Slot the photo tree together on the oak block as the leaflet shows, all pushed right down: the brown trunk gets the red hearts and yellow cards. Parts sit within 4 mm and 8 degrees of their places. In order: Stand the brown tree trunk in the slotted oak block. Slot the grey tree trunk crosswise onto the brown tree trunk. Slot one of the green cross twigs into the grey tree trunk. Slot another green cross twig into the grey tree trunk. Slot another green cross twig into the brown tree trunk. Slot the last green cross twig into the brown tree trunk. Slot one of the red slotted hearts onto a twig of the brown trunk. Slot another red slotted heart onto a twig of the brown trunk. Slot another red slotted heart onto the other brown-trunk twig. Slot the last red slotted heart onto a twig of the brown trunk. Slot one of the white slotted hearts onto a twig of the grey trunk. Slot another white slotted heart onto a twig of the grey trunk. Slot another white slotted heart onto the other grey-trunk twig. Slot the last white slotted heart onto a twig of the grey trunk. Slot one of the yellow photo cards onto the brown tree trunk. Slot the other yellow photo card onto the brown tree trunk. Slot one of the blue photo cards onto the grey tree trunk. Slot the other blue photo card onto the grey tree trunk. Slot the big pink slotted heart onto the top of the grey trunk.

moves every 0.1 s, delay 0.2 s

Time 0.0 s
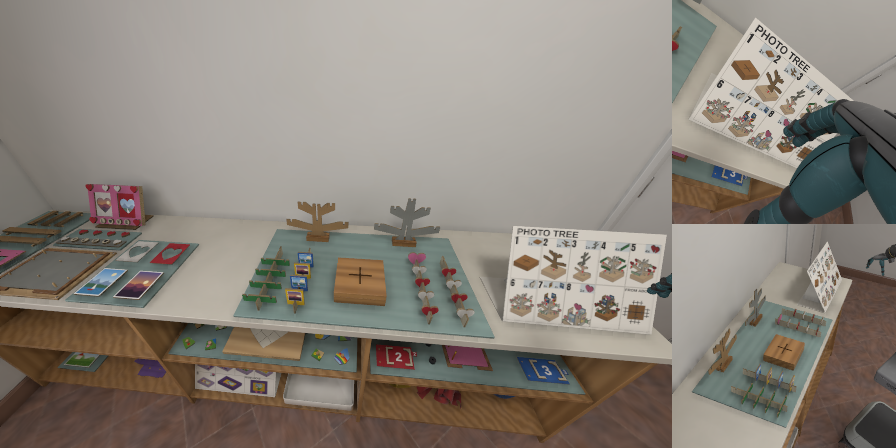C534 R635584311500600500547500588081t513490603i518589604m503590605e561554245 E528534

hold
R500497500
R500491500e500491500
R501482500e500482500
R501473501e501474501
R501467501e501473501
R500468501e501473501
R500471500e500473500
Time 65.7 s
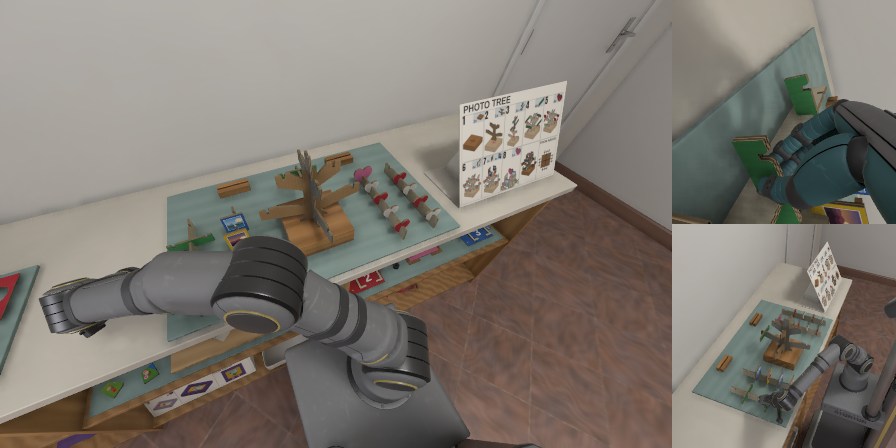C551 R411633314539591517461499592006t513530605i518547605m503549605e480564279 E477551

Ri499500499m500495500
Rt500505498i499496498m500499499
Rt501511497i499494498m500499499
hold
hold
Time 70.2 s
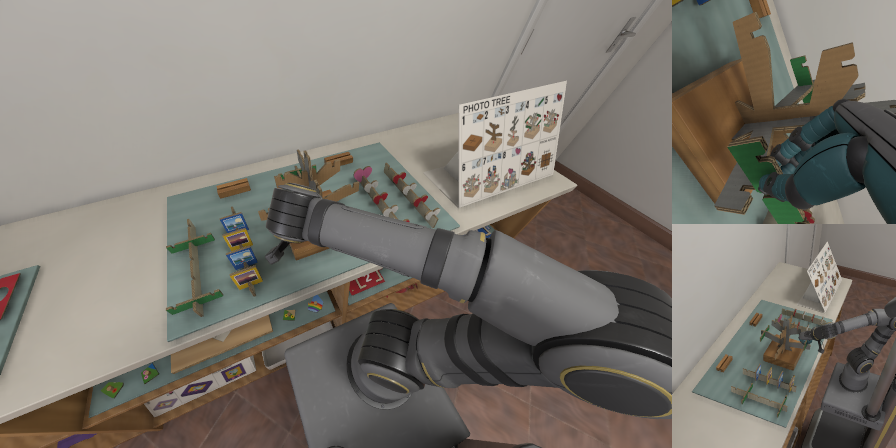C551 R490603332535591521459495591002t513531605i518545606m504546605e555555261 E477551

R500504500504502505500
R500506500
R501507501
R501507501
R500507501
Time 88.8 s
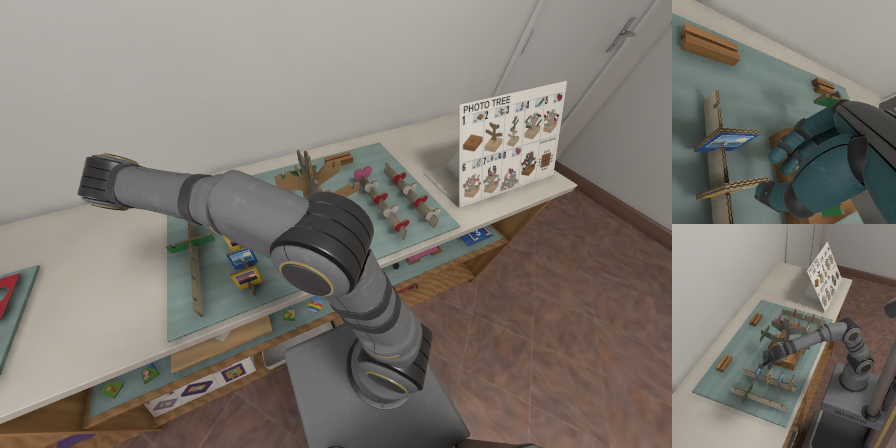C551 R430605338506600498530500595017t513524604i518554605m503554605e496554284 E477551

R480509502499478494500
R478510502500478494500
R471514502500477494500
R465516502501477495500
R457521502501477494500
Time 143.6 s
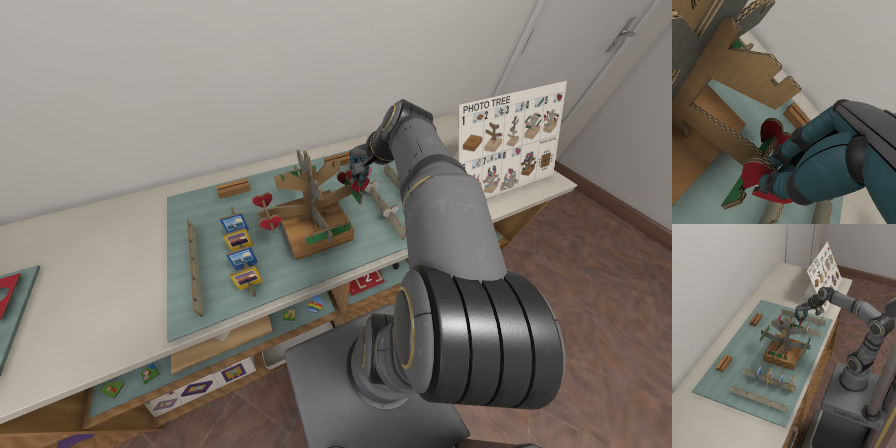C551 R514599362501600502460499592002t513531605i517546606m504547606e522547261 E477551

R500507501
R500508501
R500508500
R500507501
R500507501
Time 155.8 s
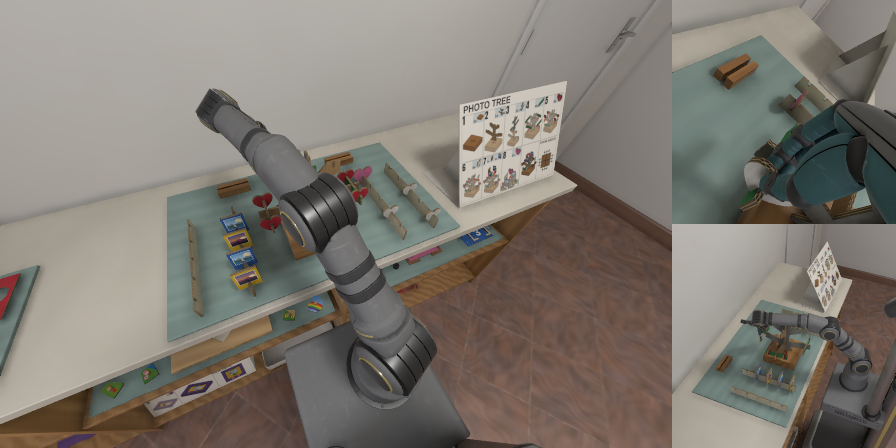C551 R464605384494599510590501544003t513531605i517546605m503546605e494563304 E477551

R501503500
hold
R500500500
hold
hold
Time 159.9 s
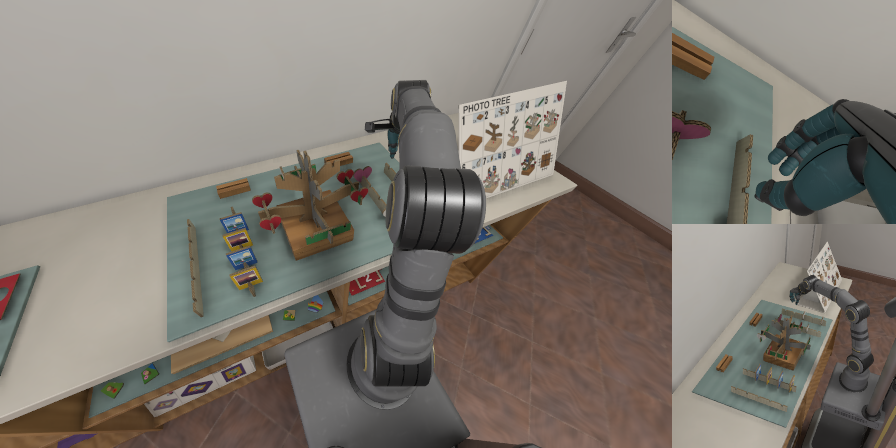C551 R544605396508600500504500600016t512525605i518554605m503554605e526550293 E477551

R523523494501478495500
R521523493501478495500
R520523493501478496500
R518524493501480496500
R515525495501484497500
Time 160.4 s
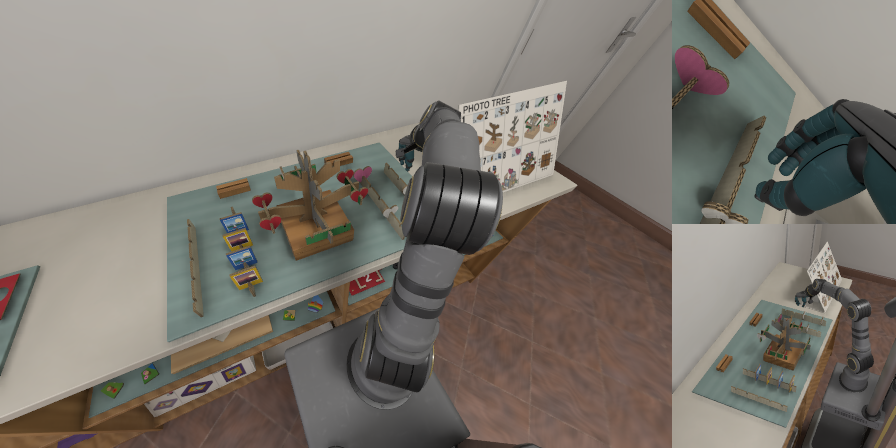C551 R553615393514599505472500596016t512525605i518554605m503554605e531551295 E477551

R509524497501490498500
R505521499
R501514499500498500500
hold
R500502500
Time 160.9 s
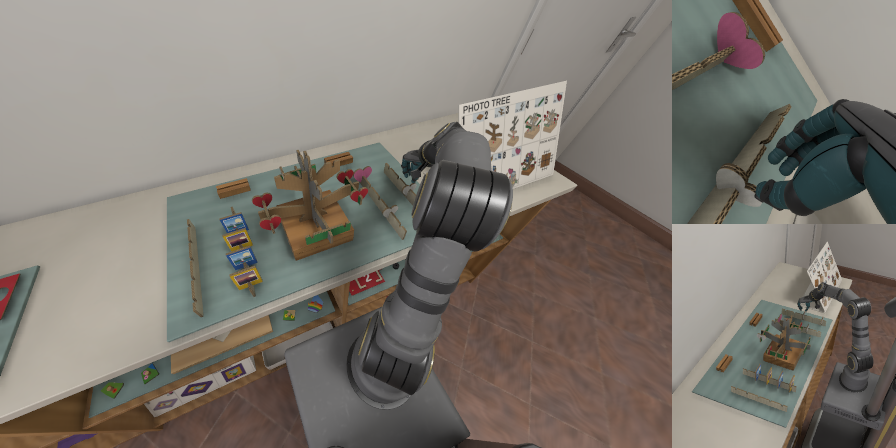C551 R557623392516598507461499592016t512525605i518554605m503554605e534552297 E477551

hold
hold
R500506500
R499512499
R499517499
R499516500
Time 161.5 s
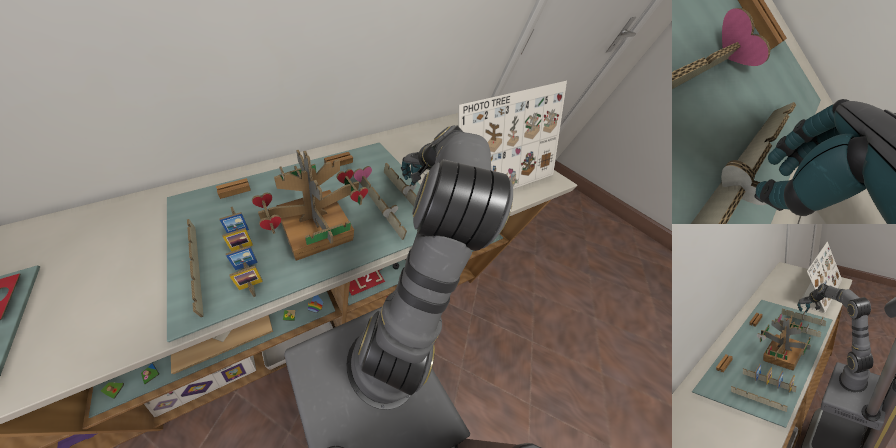C551 R557625392516599507460499592016t512525605i518554605m503554605e535552297 E477551

R500511500
hold
hold
Rt500505500i500497500m500497500
Rt500507500i500495500m500494500
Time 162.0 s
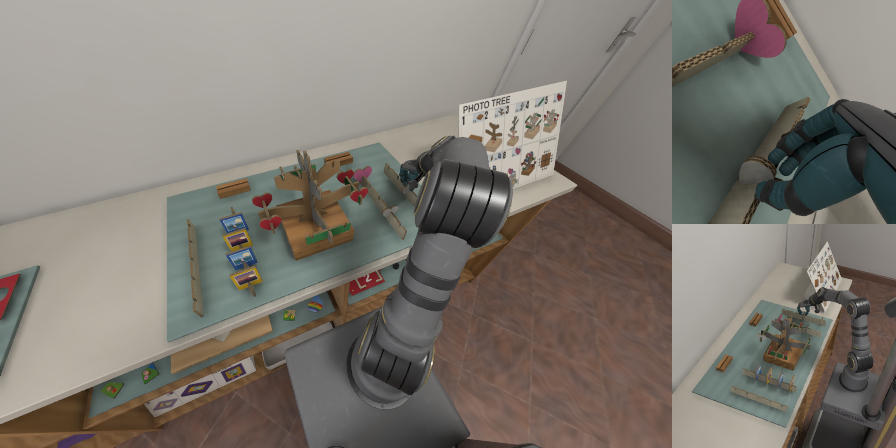C551 R556630392515599507460499592016t512525605i518554605m503554605e536553298 E477551

Ri500495500
Rt500507500i500494500m500494500
Rt500506500i500494500m500494500
Rt500501500i500494500m500494500
Rt500505498i500497499m501498499
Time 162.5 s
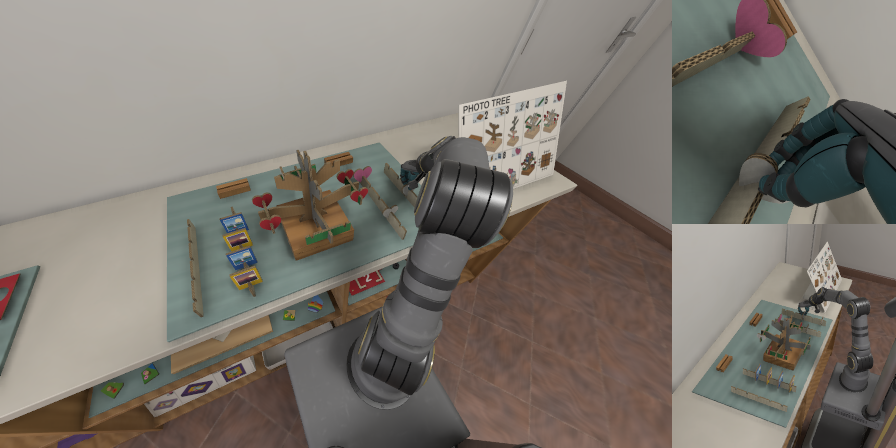C551 R556630392515599507460499592003t513531606i518548606m503547606e536553298 E477551

Rt501508497i500497498
hold
Rm500499499
hold
hold
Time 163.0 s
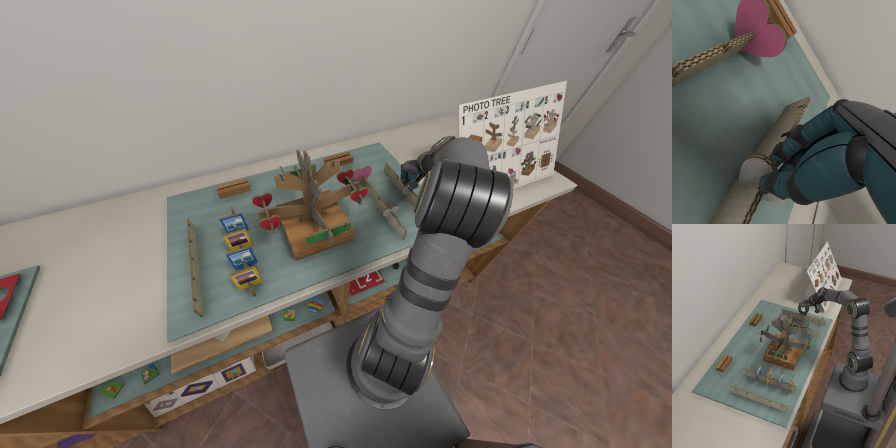C551 R557630392515599507460499592002t513532605i518547606m504547606e536553298 E477551

R500492501
R500483501
R498471500
R494465497500497500500
R484463492500492500500
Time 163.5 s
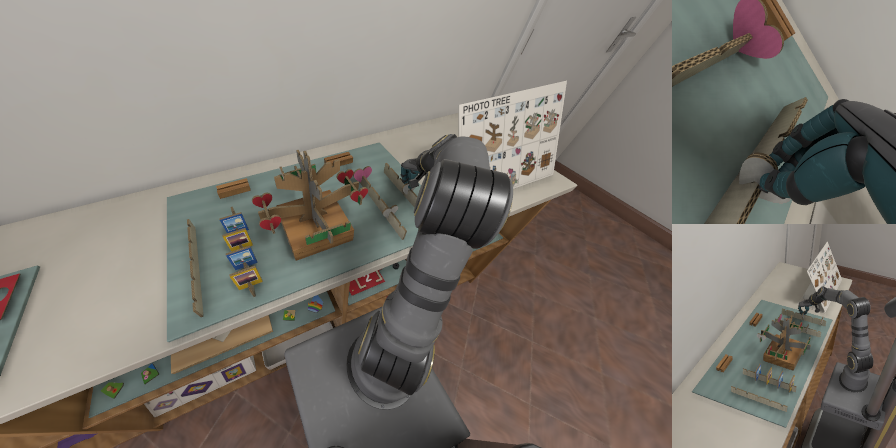C551 R557625392516599508460499592002t513532605i518547606m503547606e535552297 E477551

R475464488500486500500
R465466484500482500500
R460468482500479500500
R459470482500477500500
R460472484500477500500
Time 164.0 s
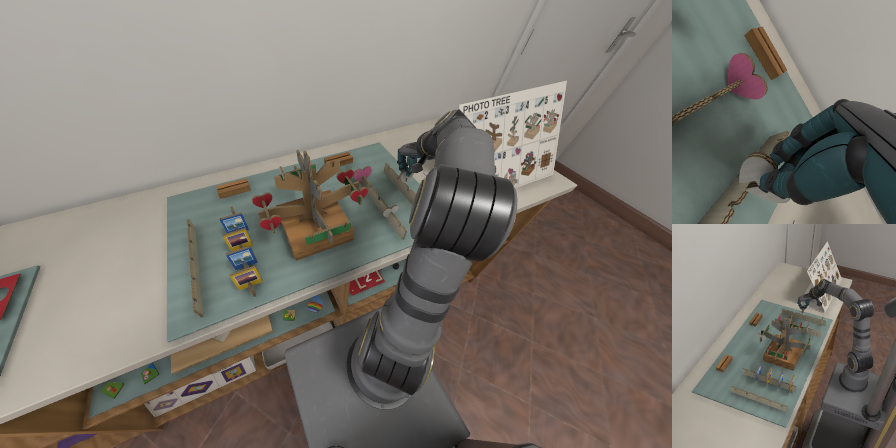C551 R548611388514598510446499584002t513532605i518547606m503547606e531549289 E477551

R463474488500476500500
R465477492500477501500
R468481497499477501500
R470484502499477501500
R473488507500477500500
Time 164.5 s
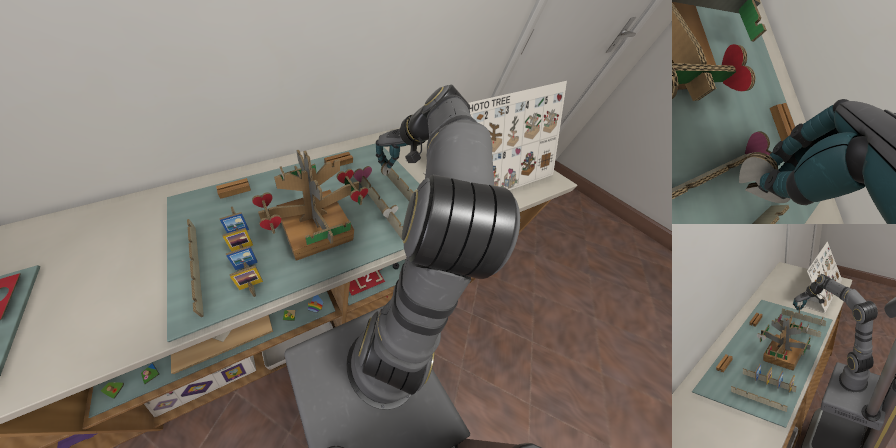C551 R530599382510598515419499558002t513532605i518547606m503547606e528548287 E477551

R476490510500477500500
R477492513500477500500
R479493514500477501500
R479494515500477501500
R478494515500477501500
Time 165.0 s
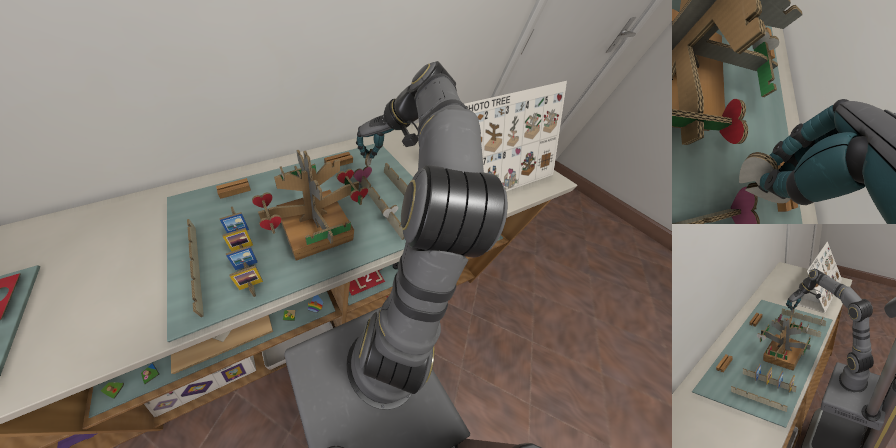C551 R520595385505598517405499531002t513532605i518547606m503547606e531551297 E477551

R477494515500477500500
R474494513500477500500
R468496509500477500500
R460498505500477501500
R451500500500477500500
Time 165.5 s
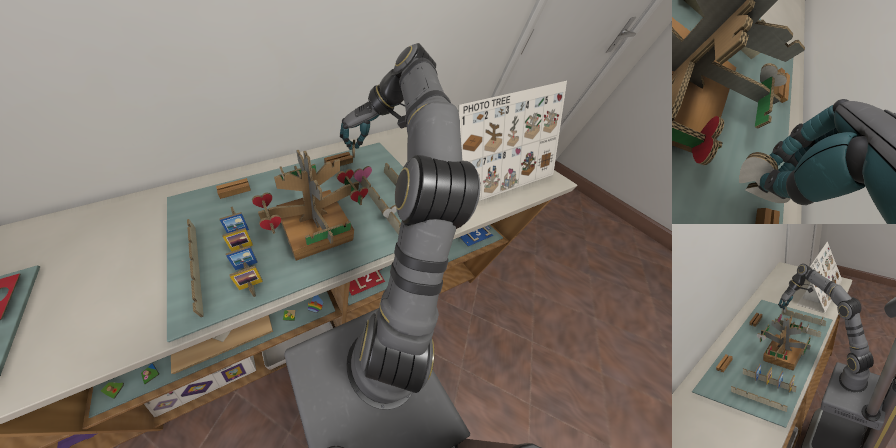C551 R510592391498598517400499497002t513532605i518547606m503547606e531560312 E477551

R445502496500478500500
R447506493500480500500
R455511493500484501500
R471516495500490501500
R485518498
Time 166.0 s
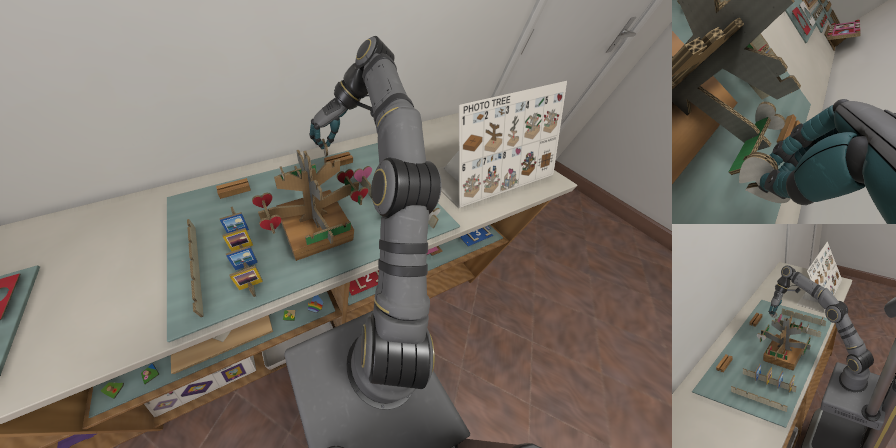C551 R489593390493598516406499465002t513532605i518547606m503547606e524568321 E477551

R495513499
hold
R500501500500500500500
Rt501506498m500497498
hold
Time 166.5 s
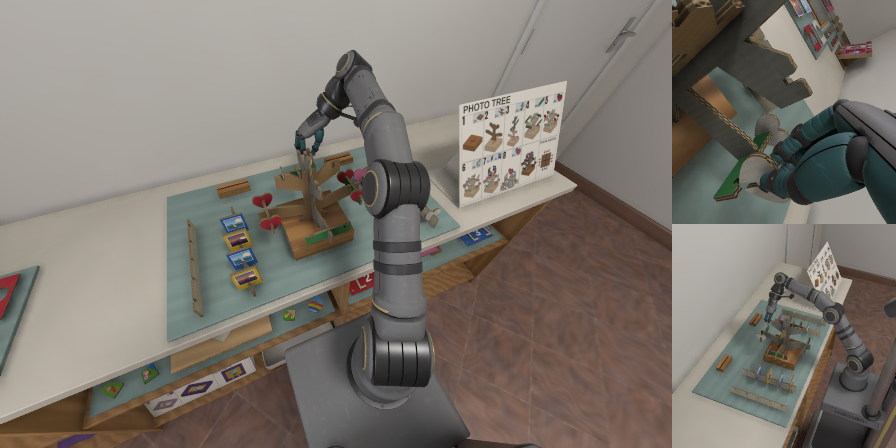C551 R483599389491598515409498459002t513532605i518547606m503547606e523567320 E477551

R501500500500499500500
R500501500500498503500
R500503501500496506500
R500505501
R500506501
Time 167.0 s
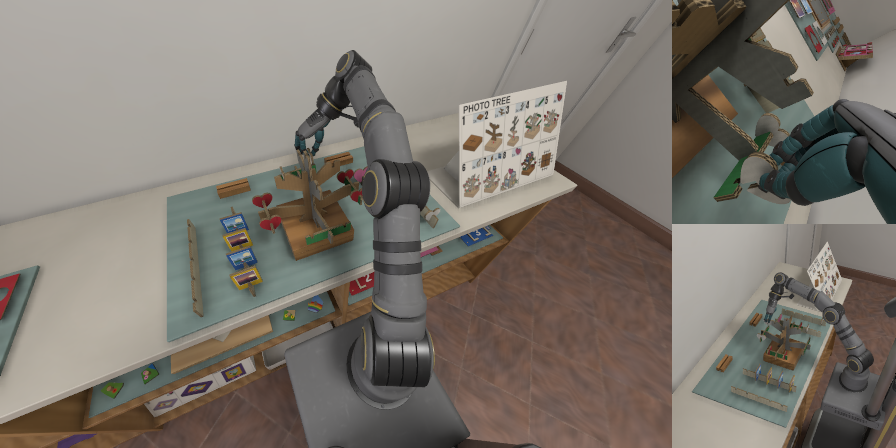C551 R483599389490598515409497458002t513532605i518547606m503546605e523568321 E477551

R500506500
R500507500
R500507500
R500507500
R500507500
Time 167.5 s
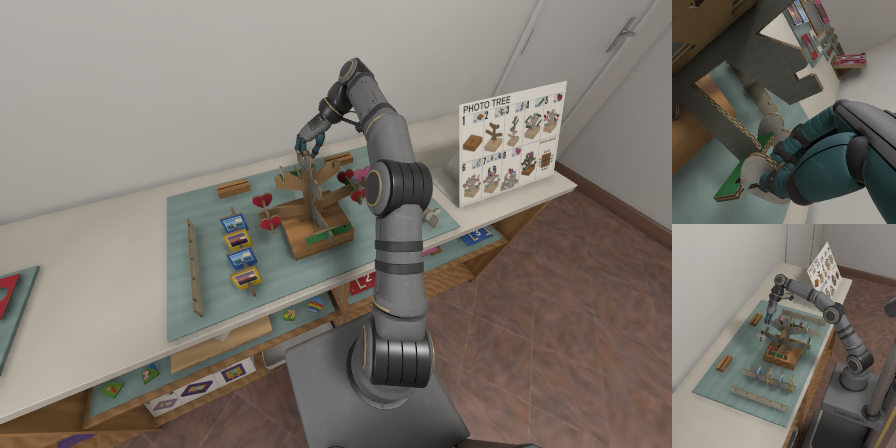C551 R482601390486598515410494456002t513532605i518547606m503546605e524568321 E477551

R501507500
R501507500
R500507500
R500507500500499500500
R500499500500500500500t500506498m500499500
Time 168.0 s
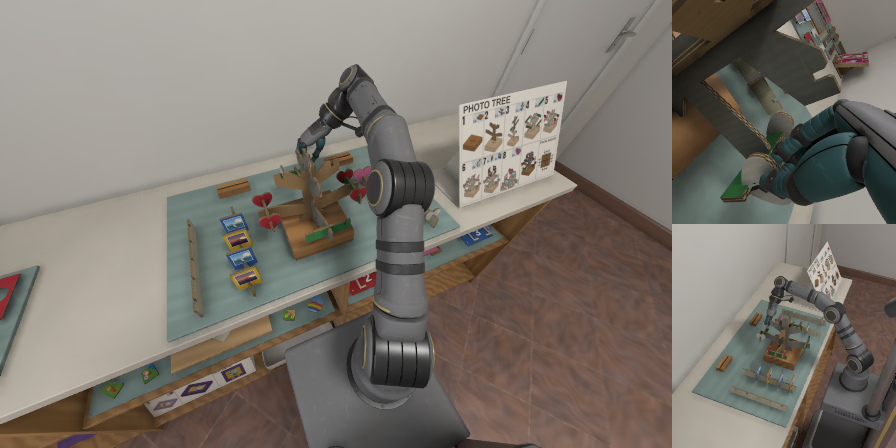C551 R483605390486598515410494456002t513532605i518547606m503546605e525567320 E477551

hold
hold
hold
hold
hold
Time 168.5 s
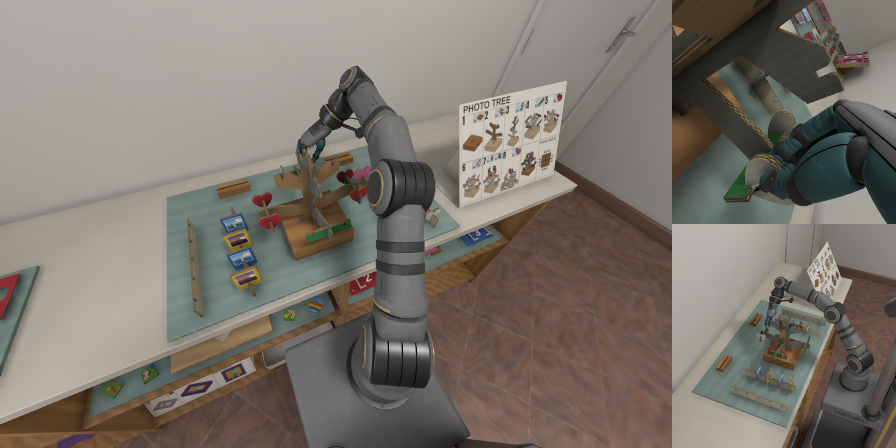C551 R483605389486598515410494456002t513532605i518547605m503547605e525567320 E477551

R500497500500499500500
R500494500
R500492500
R500492500
hold
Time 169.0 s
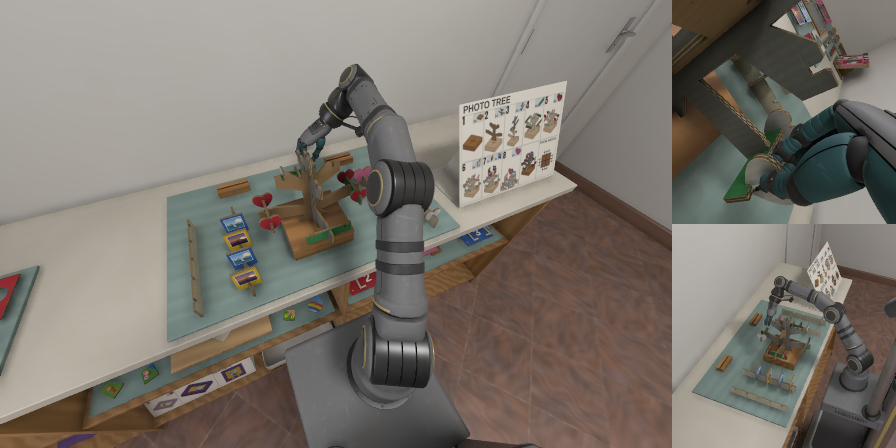C551 R482603389486598515411494455002t513532605i518547605m503547605e524568321 E477551

hold
hold
R500499500499500500500
R500499501497498499500
R500499501494496497500
R499499502492494496500
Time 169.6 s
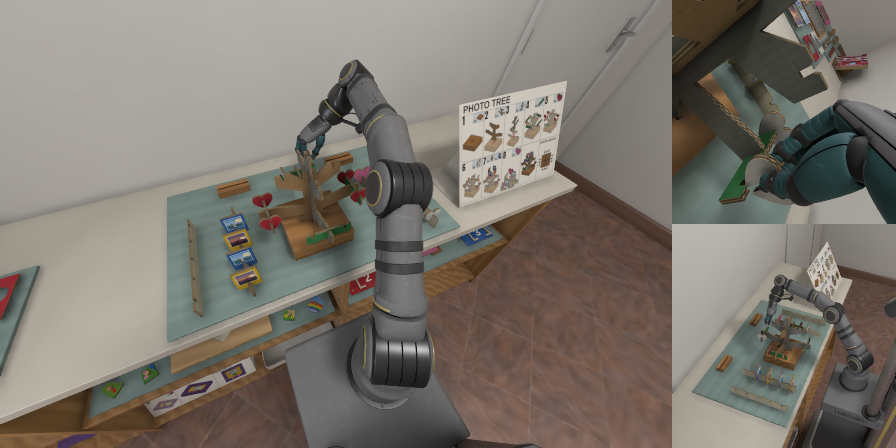C551 R482602389486598514411493455002t513532605i518547605m503547605e524569322 E477551

R499501501492494496500
R500503500494496497500
R501504499
R501504499
R501505499
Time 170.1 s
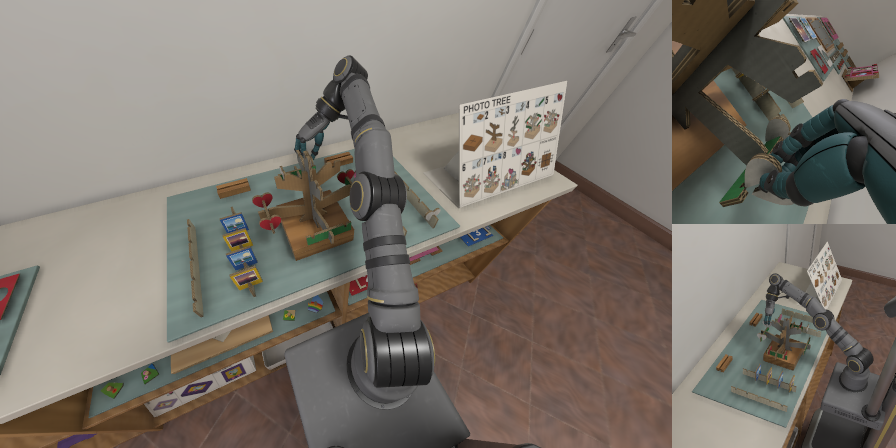C551 R482602389490599504414493450002t513532605i518547605m503547605e519583330 E477551

R500506500
R500507500
R500507500
R501506500500502500500
R501506499500503500500
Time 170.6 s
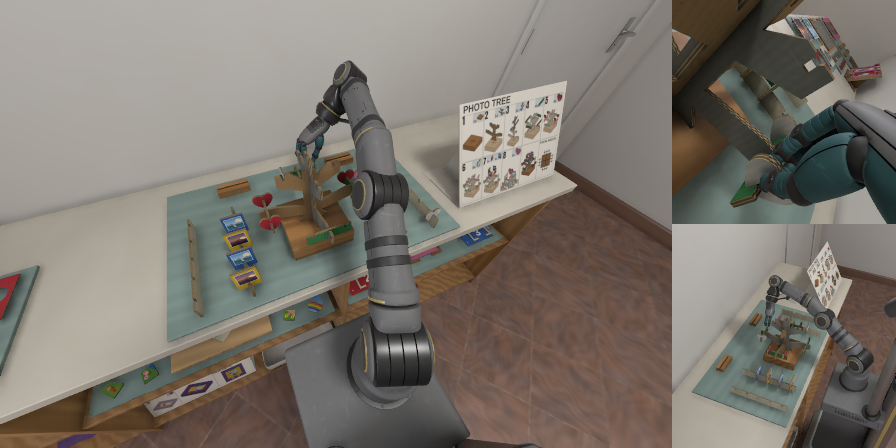C551 R482605389490599503414493450002t513532605i518547605m503547605e520579329 E477551

R501506499500505500500
R501506498500505500500
R501505499
hold
R500501500
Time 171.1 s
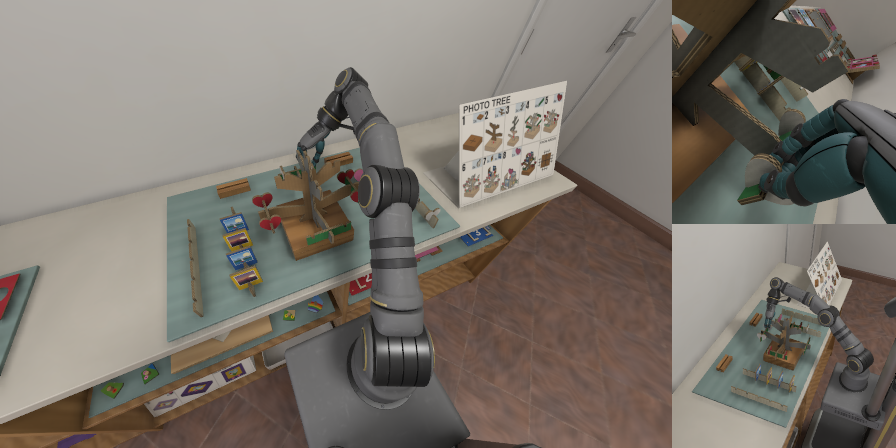C551 R483608389490599504411493455002t513532605i518547605m503547605e522574326 E477551

hold
hold
Rt500503499i500498499
Rt500501500i500499500m500499500
Rt500499500i500501500m500501500
Rt500498500i500502500m500502500
